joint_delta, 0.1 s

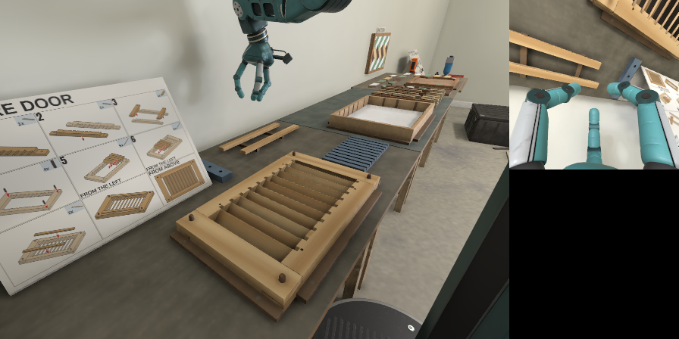R joints 29 46 50 -23 -95 -97, 541 -253 186, 9 28 -95, 41 86 29, 48, tips 0 -33 153, 28 16 153, -28 16 153. Torso joints 835. Base. Camera 214 478 357, 35 -80 -48, -92 -39 -2

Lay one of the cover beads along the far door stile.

R498521487471550425501t500500500i500500500m501500500 B500500500
